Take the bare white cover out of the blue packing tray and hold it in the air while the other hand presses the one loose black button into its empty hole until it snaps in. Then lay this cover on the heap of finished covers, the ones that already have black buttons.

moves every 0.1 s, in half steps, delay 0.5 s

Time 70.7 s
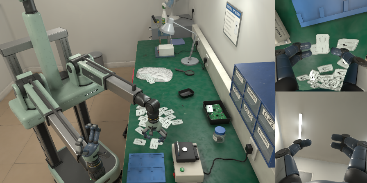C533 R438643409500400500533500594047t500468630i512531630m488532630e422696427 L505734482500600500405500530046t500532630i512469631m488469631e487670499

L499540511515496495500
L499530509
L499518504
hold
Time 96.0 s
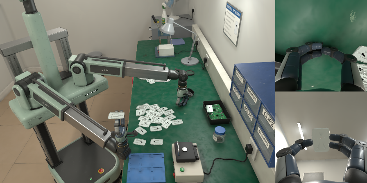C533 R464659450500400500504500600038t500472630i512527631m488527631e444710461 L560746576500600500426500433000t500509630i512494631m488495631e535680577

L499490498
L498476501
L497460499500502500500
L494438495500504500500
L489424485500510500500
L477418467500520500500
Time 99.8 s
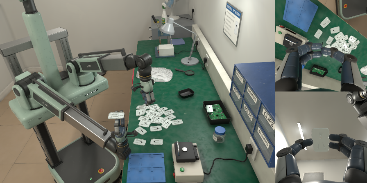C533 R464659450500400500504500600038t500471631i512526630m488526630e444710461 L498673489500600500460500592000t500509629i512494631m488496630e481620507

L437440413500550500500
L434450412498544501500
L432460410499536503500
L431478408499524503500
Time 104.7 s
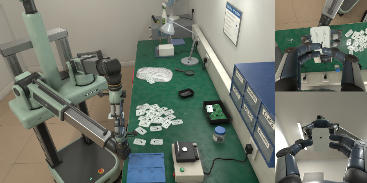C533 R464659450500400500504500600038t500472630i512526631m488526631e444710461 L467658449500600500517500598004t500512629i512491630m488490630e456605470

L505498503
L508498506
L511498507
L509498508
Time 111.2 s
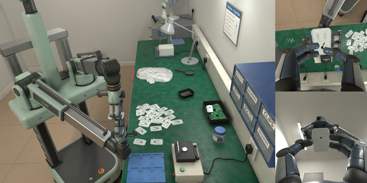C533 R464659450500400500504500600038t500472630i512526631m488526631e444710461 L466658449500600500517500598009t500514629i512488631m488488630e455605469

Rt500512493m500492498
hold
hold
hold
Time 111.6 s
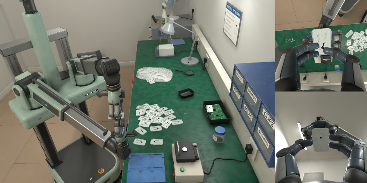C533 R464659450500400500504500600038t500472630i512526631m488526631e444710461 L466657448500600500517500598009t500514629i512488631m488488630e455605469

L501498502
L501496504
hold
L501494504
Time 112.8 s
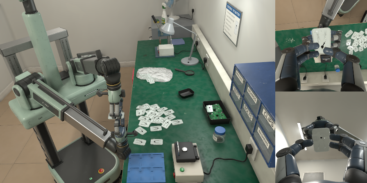C533 R464659450500400501504501600038t500472629i512527632m488527632e444710461 L466657449500600500517500598009t500514629i512488631m488488630e455604470

R497496499474500517500
R499498498477500514500
R500498500483500512500
hold
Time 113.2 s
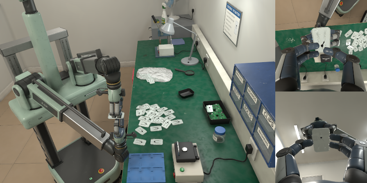C533 R464659450505401509504509600038t500472629i512527631m488527632e441710457 L466656449500600500517500598009t500514629i512488631m488488630e455603470

hold
hold
hold
hold
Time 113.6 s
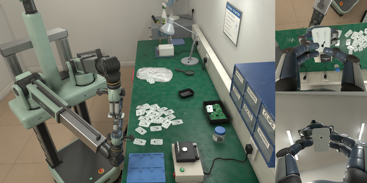C533 R464659450514403522503522597038t500472629i512527631m488527632e437708450 L466655449500600500517500598009t500514629i512488631m488488630e455603470

hold
Rt500510496
hold
hold
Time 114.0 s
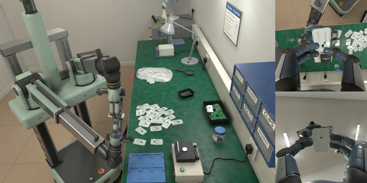C533 R464659450517405526502527596038t500472629i512527631m488527632e435707448 L466655449500600500517500598009t500514629i512488631m488488630e455603469

R501498502503500497500
R501498502507500496500
R501500502512500492500
R501500502517500488500
R501500504522500485500 L497498499
R501500504526500481500 L497498497
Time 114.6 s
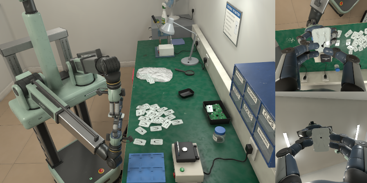C533 R464659450517405526502527596038t500472630i512527631m488527631e435707448 L466655449500600500517500598009t500514629i512488631m488488630e455603469

R501498504528500481500 L496498493
R501498502526500483500 L494498489
R501498502521500487500 L494498489
R501500502515500489500 L495498491
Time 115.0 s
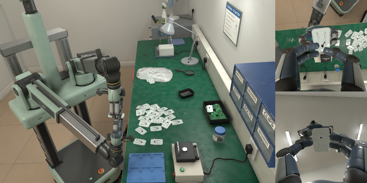C533 R464659450514403521503522598038t500472630i512527631m488527631e437708451 L466655449500600500517500598009t500514629i512488631m488488630e455603469

R500500500510500493500 L498502492
L499504496
hold
hold
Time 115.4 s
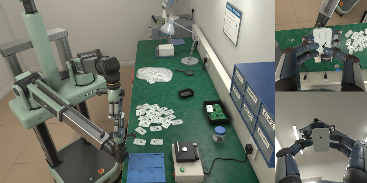C533 R464659450505400508504508600038t500472630i512527631m488527631e442710458 L466655448500600500517500598009t500514629i512488631m488488630e455603469

hold
hold
hold
L500500500
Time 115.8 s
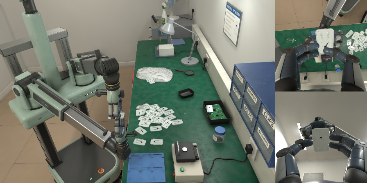C533 R464659450500400501504501600038t500472630i512527631m488527631e444710461 L465656447500600500517500598009t500514629i512488631m488488630e454603467

L498502501
hold
L498504501
L500504500
L500504500
L500504500
L500506500
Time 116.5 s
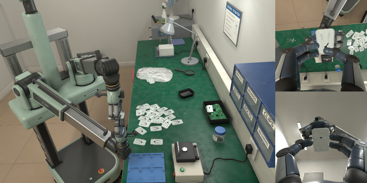C533 R464659450500400500504500600038t500472630i512527631m488527631e444710461 L465656447500600500517500598009t500514629i512488631m488488630e454604467

R499496503 L500506500
L500506500
L500508500
hold
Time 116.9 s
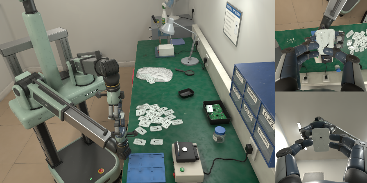C533 R464659450500400500504500600038t500472630i512527631m488527631e444710461 L465657447500600500517500598009t500514629i512488631m488488630e454605467

L500508500t500501502
L500508500t500501502
L500510500
R500498500 L500498500t500501503
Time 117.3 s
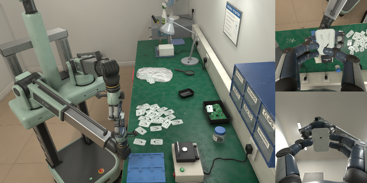C533 R464659450500400500504500600038t500472630i512527631m488526631e444710461 L465658447500600500517500598009t500513628i512488631m488488630e454605467

hold
Lt500502503
hold
Lt500502502
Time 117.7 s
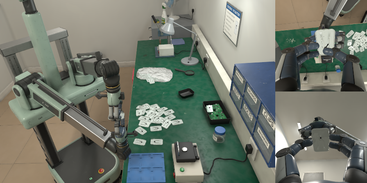C533 R464660450500400500504500600038t500471630i512526630m488526631e444711461 L465658447500600500517500598008t500513628i512488631m488488630e454606467

hold
L498498501t500510502i500493500m500493501
L498494501t500523501i500482499m500481500
L499490503500496500500t500528501i500482500m500482500
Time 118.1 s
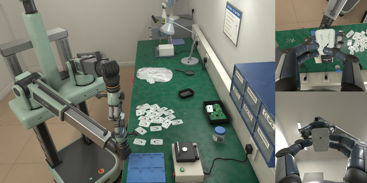C533 R464660450500400500504500600038t500471630i512526630m488526631e444711461 L465658447500600500517500598008t500513630i512488631m488488630e454605467

L497488509500488500500t500523500
L494486514500482500500t500504500i500494500
L495488516500478500500t500495500
L495492516500480500500
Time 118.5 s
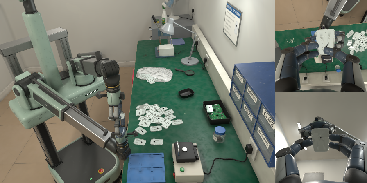C533 R464660450500400500504500600038t500471630i512526630m488526631e444711461 L465658446500600500517500598015t500517630i512485631m488485631e454605467

Lt500495499
hold
hold
hold
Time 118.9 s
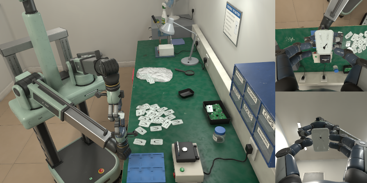C533 R464660450500400500504500600038t500471630i512526630m488526631e444711461 L465656448500600500512500599053t500539631i512469631m488469631e454604468

Lt500500499
hold
hold
L498502501
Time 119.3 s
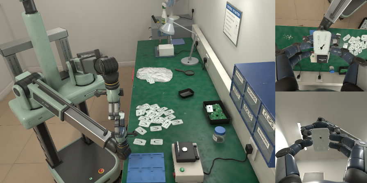C533 R464660450500400500504500600038t500471630i512526630m488526631e444711461 L464656449500600500504500600047t500533630i512469631m488469631e453604470

L498506501
L498512501
L500516500
L500516500
L500512500
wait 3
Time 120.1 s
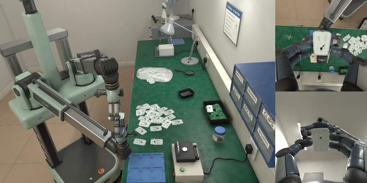C533 R464660450500400500504500600038t500471630i512526630m488526631e444711461 L464657449500600500504500600047t500533629i512469631m488469631e453605470

hold
L499500503
hold
hold
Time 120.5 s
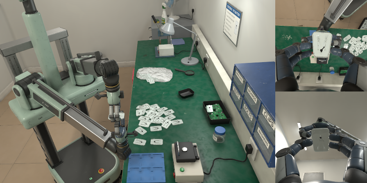C533 R464660450500400500504500600038t500471630i512526630m488526631e444711461 L464659449500600500504500600047t500533629i512469631m488469631e453606470

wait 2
Lt500496500i500505500m500505500
hold
Lt500495500i500505500m500505500
Lt500495500i500505500m500505500
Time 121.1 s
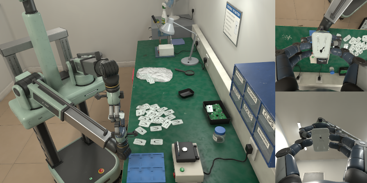C533 R464660450500400500504500600038t500471630i512526630m488526631e444711461 L464659450500600500504500600047t500533629i512469631m488469631e453607470

Lt500500501i500501500m500501500
Rt500512496m500491496 L500500500t500498499i500502499m500502499
L500500500t500497498i500502499
Lt500496498i500503499m500503499
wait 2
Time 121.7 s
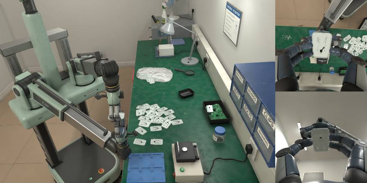C533 R464660450500400500504500600038t500471630i512526630m488526631e444711461 L464659449500600500504500600039t500529630i512473631m488473631e453607470

Rt500506498i500495498m500495498
Rt500500499i500499500m500499500
Rt500498500i500502500m500502500
Rt500495500i500505500m500505500
hold
Rt500497500i500503500m500504500 Lt500495498i500504499m500504499
Rt500500499
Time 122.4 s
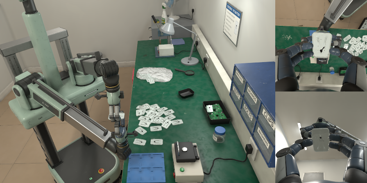C533 R464660450500400500504500600038t500471630i512526630m488526631e444711461 L464659449500600500504500600038t500529630i512473630m488474630e453607470

Rt500501500
Rt500501500 Lt500493497i500505498m500506498
hold
hold
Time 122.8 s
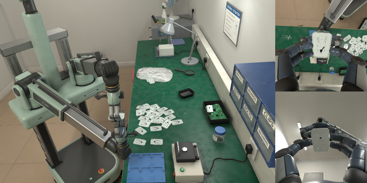C533 R464660450500400500504500600045t500467630i512530630m488529631e444711461 L464659449500600500504500600038t500529629i512473631m488473631e453607470

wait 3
R498502501 L500492500
R498504501 L501486502
R498510501 L502480506
R497512499 L504480513500498500500
R493510492500502500500 L515496535500492500500
R485504478500506500500 L527516559500486500500
R466496452500512500500 L539542584500480500500
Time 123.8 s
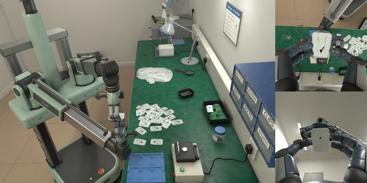C533 R464660450500400500504500600046t500467630i512530630m488531631e444711461 L464659449500600500504500600038t500529629i512473631m488473631e453607470

R447490426500516500500 L546562601500478500500
R432486404500522500500 L552576612500476500500
R422482392500524500500 L556582617500474500500
R423472390500524500500 L556584619502474499500
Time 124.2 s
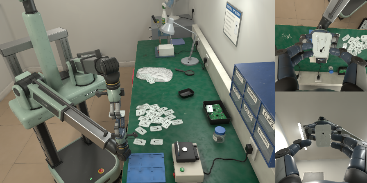C533 R463662449500400500505500600046t500467630i512530630m488531631e444712461 L465657452500600500502500600038t500529629i512473631m488473631e454605472

R428458393500524500500 L556582619502474499500
R441434399500520500500 L556582619502474499500
R454412406502518499500 L556582619500472500500
R463398415502516499500 L554582619499472498500
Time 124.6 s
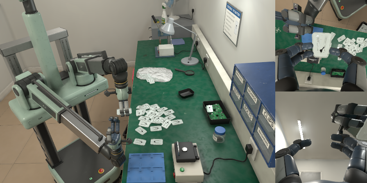C533 R456661438500400501513501599046t500468630i512530630m488531631e438712453 L473667467500600500491500600038t500529629i512473630m488473631e459612485

R470396424502514499500 L554584619499474498500
R474410439500512500500 L554582619502474499500
R480432456 L556584619502474499500
R487458473 L556582619502474499500
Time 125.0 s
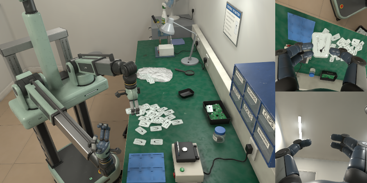C533 R445654422500400501525501597046t500468630i512530630m488531631e429707439 L481680485500600500477500597038t500529629i512473630m488473631e465624501

L556582619500474500500
L554582619500474500500
L556584619500474500500
L556584619501472497500
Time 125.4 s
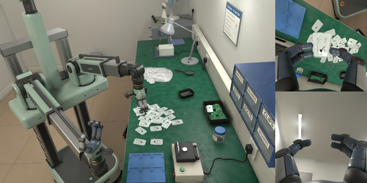C533 R441639410500400501532501595046t500468630i512530630m488531631e425694428 L490693503500600500463500593038t500529629i512473630m488473631e470635517

L556582617501474497500
L551582610501474497500
L543584598500478500500
L534586573500484500500
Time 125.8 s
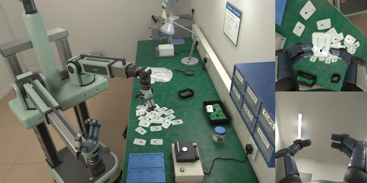C533 R440636408500400501533501594046t500468630i512530630m488531631e423690425 L499706521499600500451500587038t500529629i512473630m488473631e477645533

L522582550500490500500
L510568526
L504550511
L501530504
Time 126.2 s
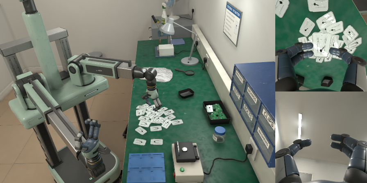C533 R440635408500400501533501594046t500468630i512530630m488531631e423690425 L507719539500600500439500579038t500529629i512473630m488473631e483656547

hold
hold
L498500501
hold
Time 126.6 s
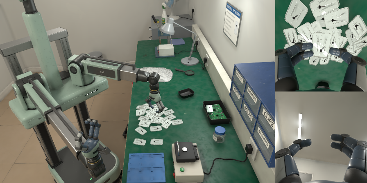C533 R440635408500400501533501594046t500468630i512530630m488531631e423690425 L511731547500600500435500576038t500529629i512473630m488473631e487666555

hold
hold
hold
L500502500
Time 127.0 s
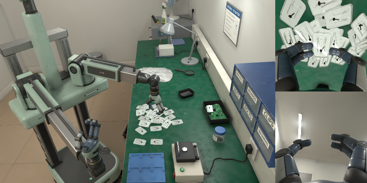C533 R440635408500400501533501594046t500468630i512530630m488531631e423690425 L511734547500600500434500576038t500529629i512473630m488473631e488669555

L500508500
L500512500
L500514500
L500514500
L500514500
L500514500
L500514500
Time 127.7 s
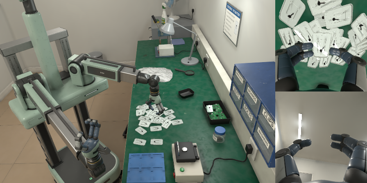C533 R440635408500400501533501594046t500468630i512530630m488531631e423690425 L511735547500600500435500576038t500529629i512473630m488473631e487670555

L500514500
L498514501
L498514501t500492497i500505500m500507497
L498514501
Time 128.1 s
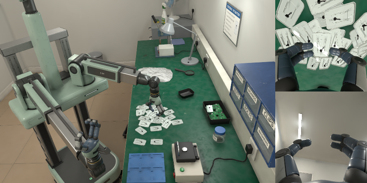C533 R440635408500400501533501594046t500468630i512530630m488531631e423690425 L511737547500600500434500576038t500529629i512473630m488473631e488672555

L500498500
hold
hold
hold
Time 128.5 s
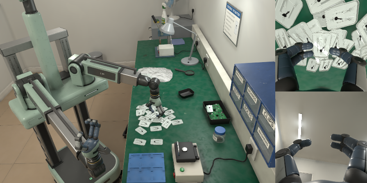C533 R440635408500400501533501594046t500468630i512530630m488531631e423690425 L511740547500600500434500576038t500529629i512473630m488473631e488674555

hold
hold
Lt500494498i500505499m500506498
Lt500497499i500502499m500503499
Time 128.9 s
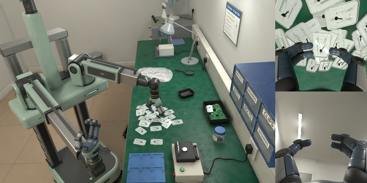C533 R440636408500400501533501594046t500468630i512530630m488531631e423690425 L511740547500600500435500576038t500528629i512473631m488473631e488674555

Lt500501500i500499500m500499500
Lt500503500i500497500m500497500
Lt500505500i500495500m500495500
Lt500504500i500495500
hold
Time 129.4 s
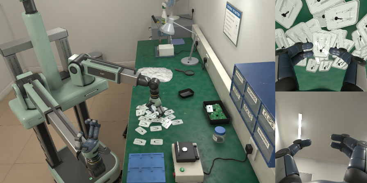C533 R440635408500400501533501594046t500468630i512530630m488531631e423690425 L511740547500600500434500576038t500528629i512473631m488473631e488674555

Li500499499
hold
hold
hold
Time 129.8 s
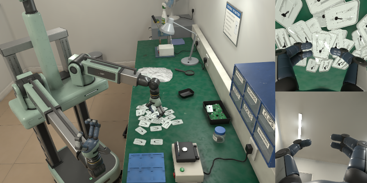C533 R440635408500400501533501594046t500468630i512530630m488531631e423690425 L511740547500600500434500576044t500532629i512470631m488470631e488674555

hold
L498496501
L498486501
L498474501
L494448502
L490422503
L483392505
L479372507
L475362508
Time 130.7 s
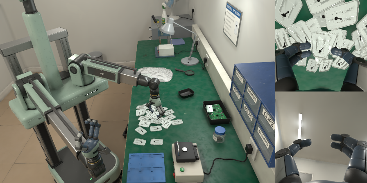C533 R440635408500400501533501594046t500468630i512530630m488531631e423690425 L511740547500600500434500576048t500533629i512468630m488468631e488674555

L475362508
L479382507
L483410505
L489444504
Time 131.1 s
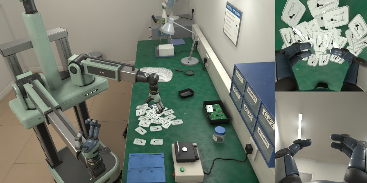C533 R440636408500400501533501594046t500468630i512530630m488531631e423690425 L510730547500600500435500576048t500533629i512468630m488468631e486666555

L494470502
hold
hold
hold
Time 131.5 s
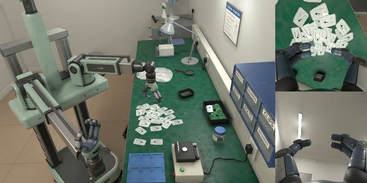C533 R440635408500400501533501594046t500468630i512530630m488531631e423690425 L506709549500600500435501576048t500533629i512468630m488468631e482650557

hold
hold
hold
hold
